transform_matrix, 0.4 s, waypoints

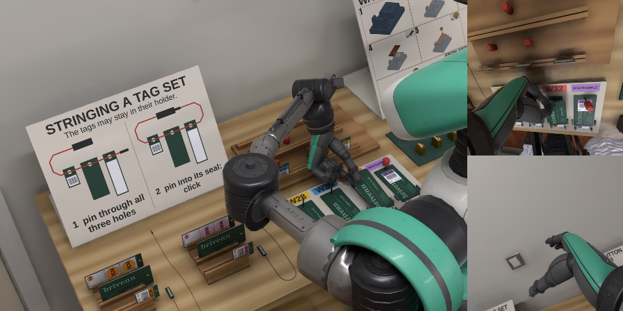R 457 -237 1324, 80 49 -34, 59 -75 31, 96, tips 15 -12 123, 21 106 124, 4 106 125, -13 107 122, -28 104 102. L 359 -129 890, -82 -12 -55, -52 -23 82, 0, tips 14 -35 125, 16 -52 126, 6 -45 64, -10 -42 57, -21 -41 52. Camera -266 766 1995, 54 -49 -69, -71 -70 -7
right matrix: 0.103 0.588 0.803 0.457 0.452 -0.747 0.489 -0.237 0.886 0.312 -0.342 1.324; gripper: 0.096; thumb: 0.015 -0.012 0.123; index: 0.021 0.106 0.124; middle: 0.004 0.106 0.125; ring: -0.013 0.107 0.122; little: -0.028 0.104 0.102
left matrix: 0.231 -0.518 -0.823 0.359 -0.964 -0.234 -0.123 -0.129 -0.129 0.823 -0.554 0.890; gripper: 0.000; thumb: 0.014 -0.035 0.125; index: 0.016 -0.052 0.126; middle: 0.006 -0.045 0.064; ring: -0.010 -0.042 0.057; little: -0.021 -0.041 0.052

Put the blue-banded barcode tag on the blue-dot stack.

right matrix: 0.102 0.587 0.803 0.457 0.452 -0.746 0.488 -0.237 0.886 0.313 -0.342 1.324
left matrix: 0.231 -0.520 -0.822 0.359 -0.964 -0.234 -0.123 -0.130 -0.128 0.821 -0.556 0.891; gripper: 0.006; thumb: 0.015 -0.032 0.124; index: 0.016 -0.061 0.125; middle: 0.006 -0.044 0.070; ring: -0.010 -0.040 0.063; little: -0.021 -0.039 0.056
